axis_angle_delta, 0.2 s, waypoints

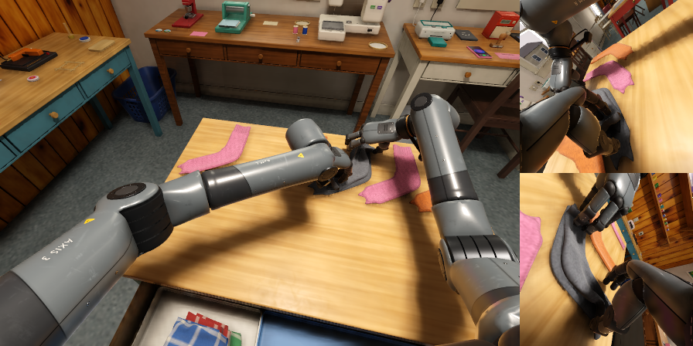R 656 -408 145, 41 -6 -91, 29 95 7, 66, tips 17 6 123, 27 88 125, 6 88 125, -13 41 67. L 540 -263 145, 10 -1 -100, -26 96 -4, 46, tips 17 -16 124, 26 -78 125, 6 -78 124, -13 -40 66. Base. Head -7 49. Camera 128 -10 678, 65 -8 -75, -12 -99 0

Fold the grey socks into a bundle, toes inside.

right position: 0.0 0.0 0.8; gripper: 6.6; thumb: 0.0 0.0 0.0; index: 0.0 0.0 0.0; middle: 0.0 0.0 0.0; ring: 0.0 0.0 0.0
left position: 0.0 0.0 0.9; gripper: 4.6; thumb: 0.0 0.0 0.0; index: 0.0 0.0 0.0; middle: 0.0 0.0 0.1; ring: 0.0 0.0 0.0
base: 0.0 0.0 0.0
